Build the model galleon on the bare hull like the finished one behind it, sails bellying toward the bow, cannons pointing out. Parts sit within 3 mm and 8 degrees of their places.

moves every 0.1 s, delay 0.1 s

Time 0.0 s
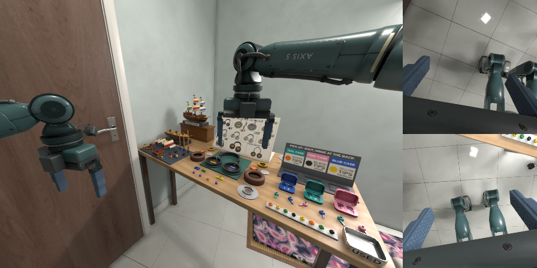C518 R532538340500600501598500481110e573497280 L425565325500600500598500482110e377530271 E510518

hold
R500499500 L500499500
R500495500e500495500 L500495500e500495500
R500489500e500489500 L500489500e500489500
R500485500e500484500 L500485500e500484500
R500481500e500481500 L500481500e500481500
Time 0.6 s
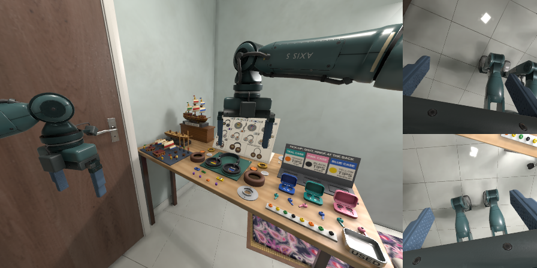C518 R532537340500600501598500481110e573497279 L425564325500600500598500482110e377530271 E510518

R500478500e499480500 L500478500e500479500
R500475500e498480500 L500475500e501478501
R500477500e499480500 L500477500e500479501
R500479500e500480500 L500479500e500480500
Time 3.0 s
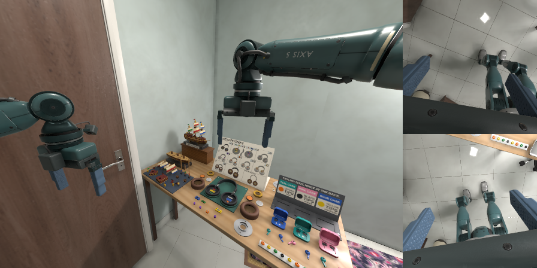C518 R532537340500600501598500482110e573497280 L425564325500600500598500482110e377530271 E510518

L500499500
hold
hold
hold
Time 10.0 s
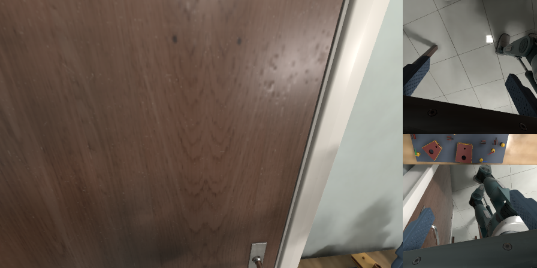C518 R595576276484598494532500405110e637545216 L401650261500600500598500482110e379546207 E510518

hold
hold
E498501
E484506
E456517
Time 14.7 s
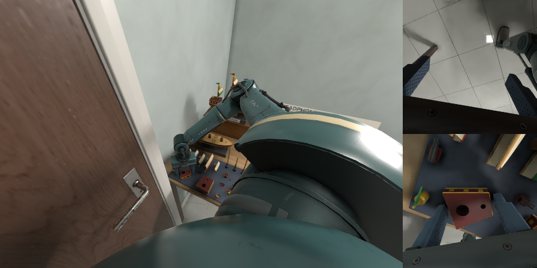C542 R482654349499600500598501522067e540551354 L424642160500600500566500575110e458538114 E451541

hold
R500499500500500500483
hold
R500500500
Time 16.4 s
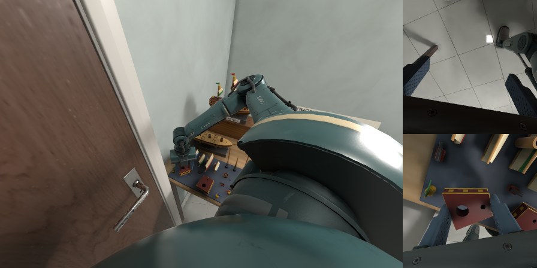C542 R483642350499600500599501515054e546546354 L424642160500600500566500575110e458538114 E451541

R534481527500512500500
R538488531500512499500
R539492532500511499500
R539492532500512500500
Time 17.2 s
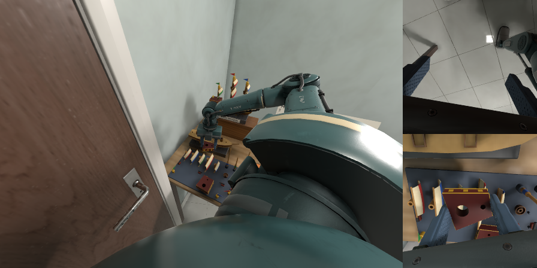C542 R514629375499600500598501479054e576543344 L424642160500600500566500575110e458538114 E451541

R538492531501511499500
R536494528501510500500
R525501519500507500500
R512507510500504500500
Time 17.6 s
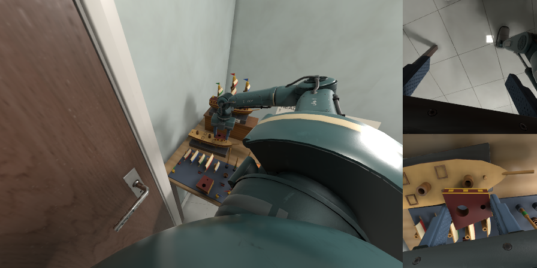C542 R531626388499600501593501462054e583543340 L424642160500600500566500575110e458538114 E451541

R503506504
R501502501
hold
hold
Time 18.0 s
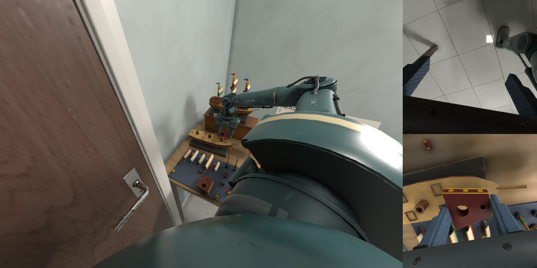C542 R535628391499600501591501459054e582544340 L424642160500600500566500575110e458538114 E451541

hold
R499502500
R499503500499500500500
R499504500
R500505500
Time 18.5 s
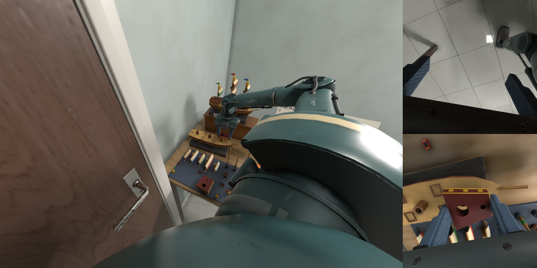C542 R535629391499600500591501459054e582544341 L424642160500600500566500575110e458538114 E451541

R501505500
R500505500
R500505500
R500505500
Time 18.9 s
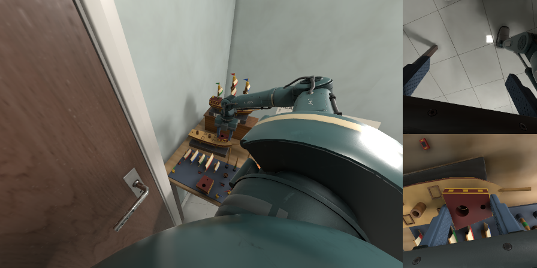C542 R535631391499600500591501459054e581544341 L424642160500600500566500575110e458538114 E451541

R500505500
R500505500
R500505500
R500505500
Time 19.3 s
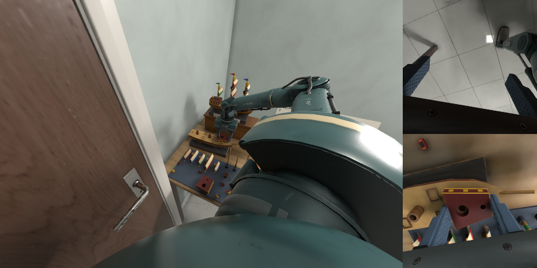C542 R535634391499600500591501459054e580544342 L424642160500600500566500575110e458538114 E451541

R500505500
R500505500
R500504500
R500504500
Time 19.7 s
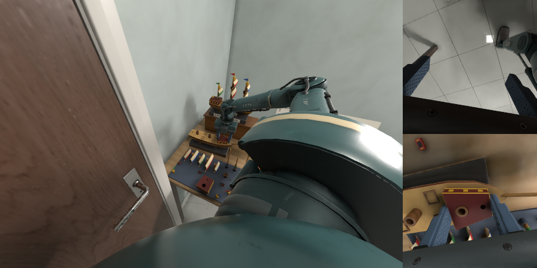C542 R535636391499600500591501459054e579544342 L424642160500600500566500575110e458538114 E451541

hold
R500500500
hold
hold
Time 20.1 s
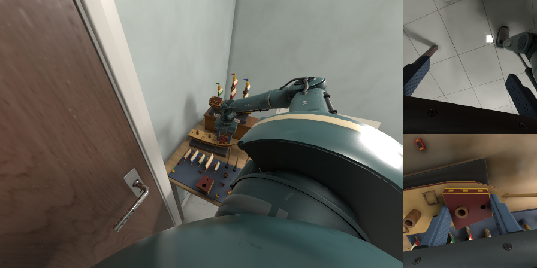C542 R535636391499600500591501459054e579545343 L424642160500600500566500575110e458538114 E451541

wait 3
R500500500500500500510
R500500500500500500508
hold
hold
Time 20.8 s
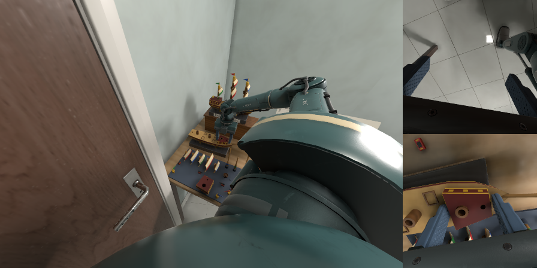C542 R535636391499600500591501459062e579545343 L424642160500600500566500575110e458538114 E451541

R500499500
R500492500
R500483499500502500500
R498475495500512500500
R495473489500522500500
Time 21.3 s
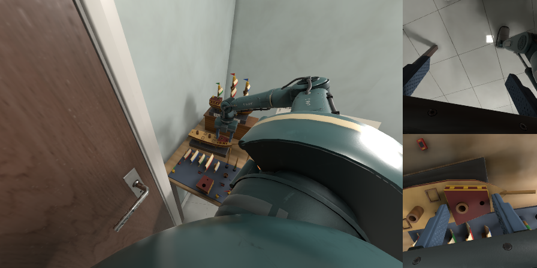C542 R535633391499600500591501458062e580544341 L424642160500600500566500575110e458538114 E451541

R489486477500528500500
R484505465500530500516
R482513460500531500500
R482514460499532500500
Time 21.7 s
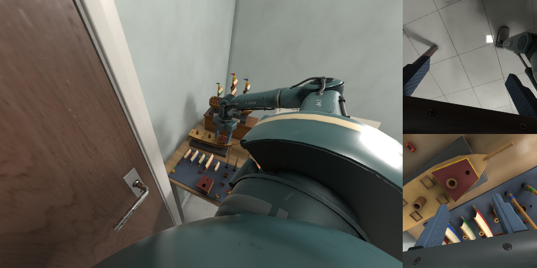C542 R530627381499600501567501426065e585544338 L424642160500600500566500575110e458538114 E451541

R481514459499533500500
R481514460500532500500
R482514460500532500500
R482514460499532500500
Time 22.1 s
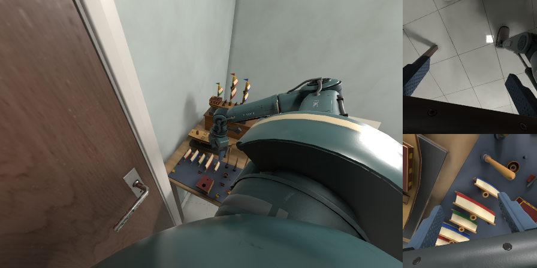C542 R521633363499600501525501403078e584544339 L424642160500600500566500575110e458538114 E451541

R481515459499533500500
R481514460499533500500
R482513460500532500500e477505514
R483514463500530500500
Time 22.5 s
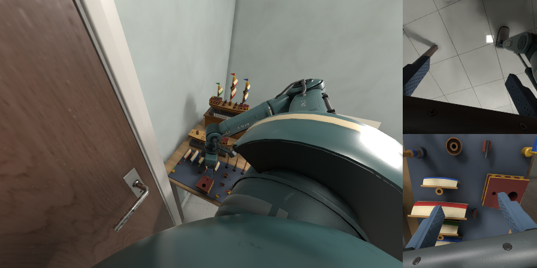C542 R513640345499600500476500403078e578546343 L424642160500600500566500575110e458538114 E451541

R488514475500521500500
R495515486499511500500
R498509495
hold
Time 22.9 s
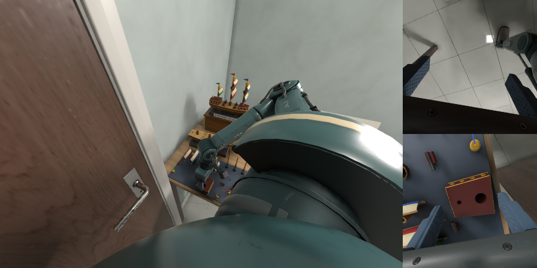C542 R508646334499600501447500416078e569549348 L424642160500600500566500575110e458538114 E451541

R500500500500500500500
hold
R500501500
R499507501
R499513502
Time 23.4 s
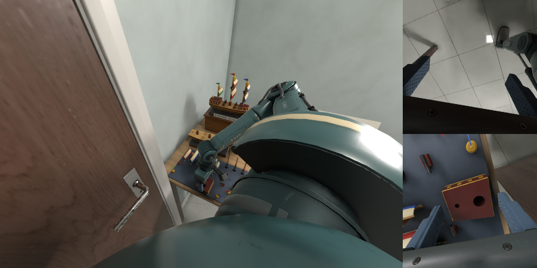C542 R507647333499600500446500416078e568550348 L424642160500600500566500575110e458538114 E451541

R500515501
R500513500
R500508500
R500504500
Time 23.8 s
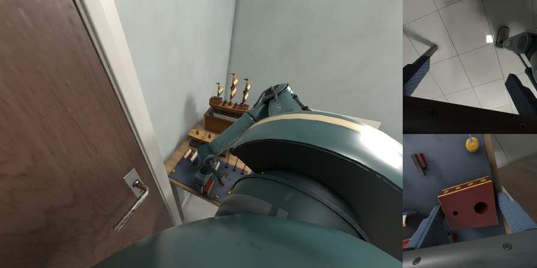C542 R507653334499600500446500416078e565552349 L424642160500600500566500575110e458538114 E451541

R500502500
hold
hold
R500500500500500500483
hold
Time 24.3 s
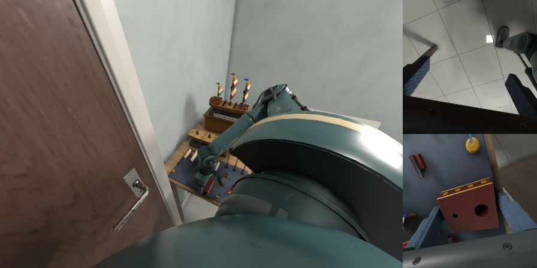C542 R507654334499600500446500416078e564553349 L424642160500600500566500575110e458538114 E451541

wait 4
R500500500500500500494
hold
hold
R500493500
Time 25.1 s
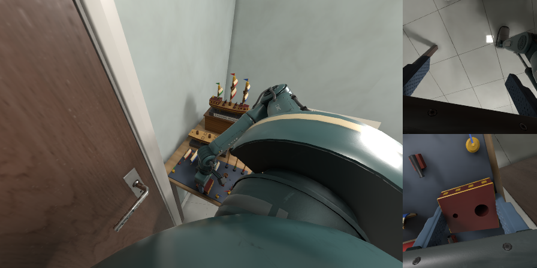C542 R507654334499600500446500416065e564553349 L424642160500600500566500575110e458538114 E451541

R500484500500499500500
R499472501500490500500
R499463504500481500500
R497465517500476500500
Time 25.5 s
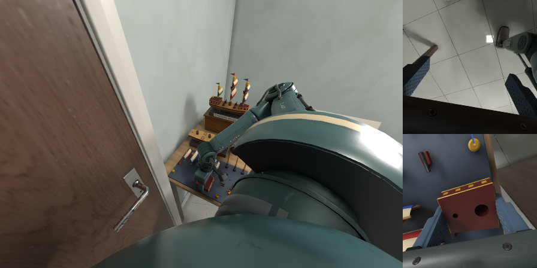C542 R507647334499600500452500413065e568550348 L424642160500600500566500575110e458538114 E451541

R494472532500473500500
R492482543500472500500
R491489548500472500500e494494504
R490492549501472500500e488495506
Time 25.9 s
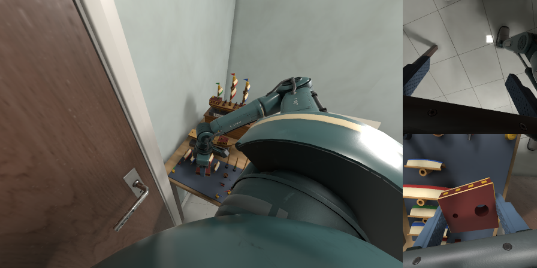C542 R505634346499600500489500401065e572546346 L424642160500600500566500575110e458538114 E451541

R490493549501471500500e486495507
R491493549500471500500
R491492549501472500500
R491493549501472500500
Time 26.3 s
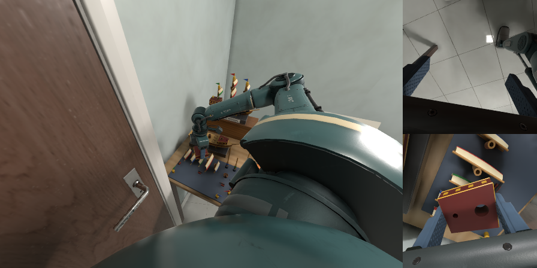C542 R501631368499600500532500405065e566544349 L424642160500600500566500575110e458538114 E451541

R491493549500472500500
R491493549501471500500
R491492549501471501500
R492492548501472500500
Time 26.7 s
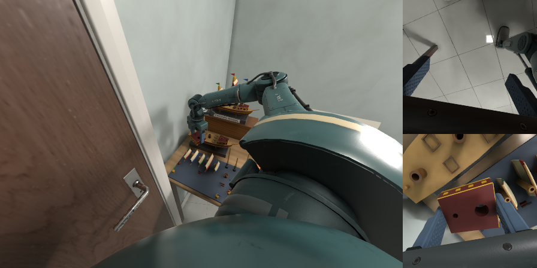C542 R497628390499600500569500427065e556544353 L424642160500600500566500575110e458538114 E451541

R492494546501474500500
R494501531501482500500
R498508515501491500500
R501506506
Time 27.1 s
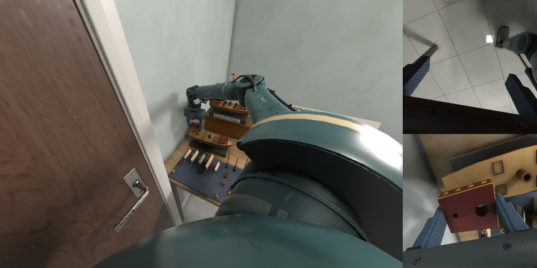C542 R494626408499600500590501456065e542547355 L424642160500600500566500575110e458538114 E451541

R501502501
hold
hold
hold
R500501501
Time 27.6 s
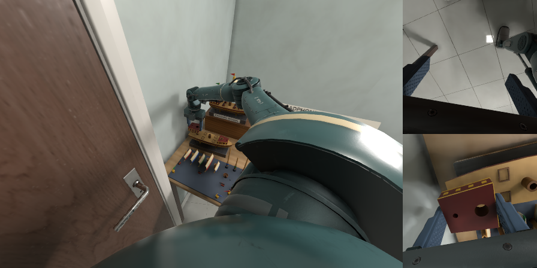C542 R494628409499600501591501459065e540549355 L424642160500600500566500575110e458538114 E451541

R500503501500500499500
R500505500
R500505500
R500505500
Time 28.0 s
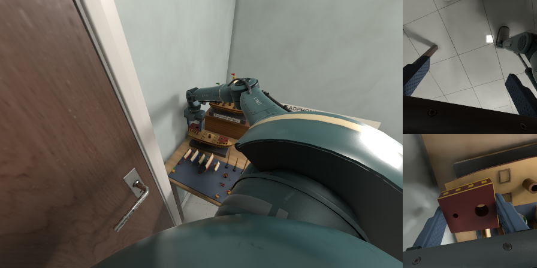C542 R494630410500600501591500459065e539549355 L424642160500600500566500575110e458538114 E451541

R500505500
R500505500
R500504500
R500504499
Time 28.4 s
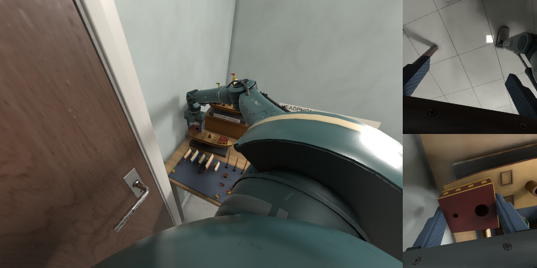C542 R494632410500600501591501459065e538551355 L424642160500600500566500575110e458538114 E451541

R500505499
R500505500
R500505500
R500505500
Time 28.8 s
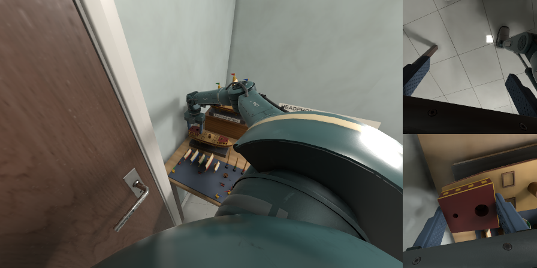C542 R494634410500600500591501459065e537552354 L424642160500600500566500575110e458538114 E451541

R500505500
R500505500
R500504500
R500502500
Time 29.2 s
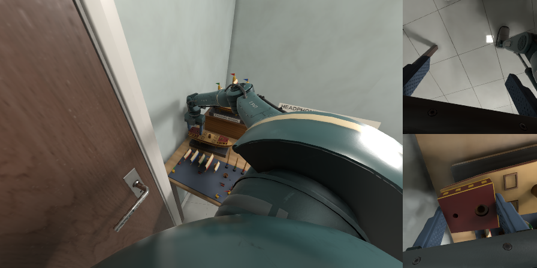C542 R494637410500600501591500459065e536553354 L424642160500600500566500575110e458538114 E451541

hold
R500500500
hold
hold
hold
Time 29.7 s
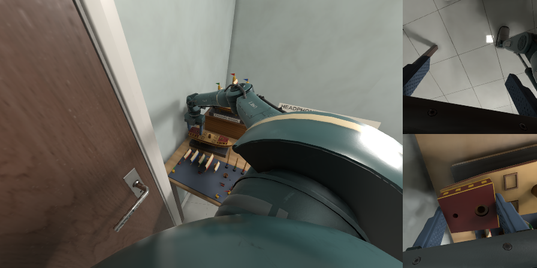C542 R494637410500600500591500459065e536553354 L424642160500600500566500575110e458538114 E451541

hold
hold
R500500500500500500510
R500500500500500500508
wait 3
R500495500
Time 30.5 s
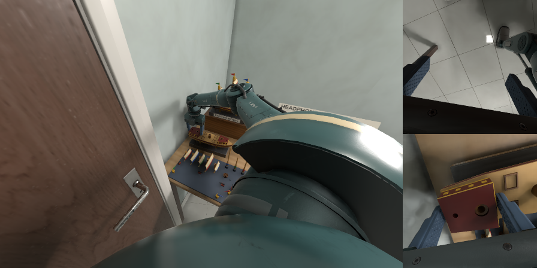C542 R494637410500600500591500459073e536553354 L424642160500600500566500575110e458538114 E451541

R500487500
R500476498500495500500
R500467495500487500500
R502475481500480500500
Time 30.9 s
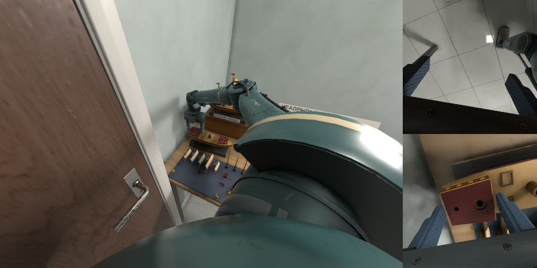C542 R494631409500600501592500461073e539550355 L424642160500600500566500575110e458538114 E451541

R505492463499475500460
R506504453499473500460
R506510451500472500460
R506512451500472500464
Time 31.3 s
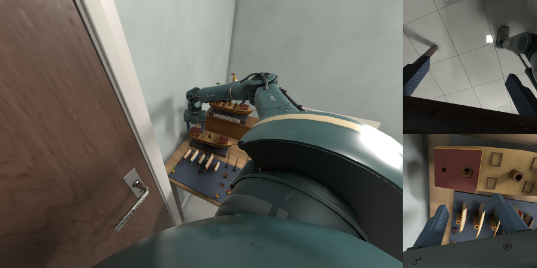C542 R495625395500600501600500496060e552545353 L424642160500600500566500575110e458538114 E451541

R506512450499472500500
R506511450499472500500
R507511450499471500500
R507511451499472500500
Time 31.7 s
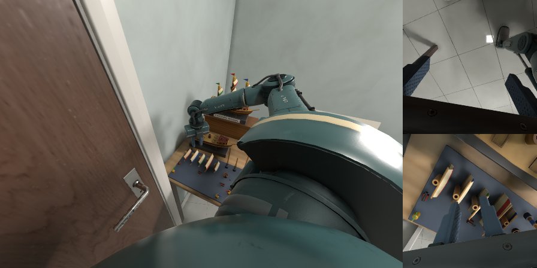C542 R498630374499600501592500539024e563545350 L424642160500600500566500575110e458538114 E451541

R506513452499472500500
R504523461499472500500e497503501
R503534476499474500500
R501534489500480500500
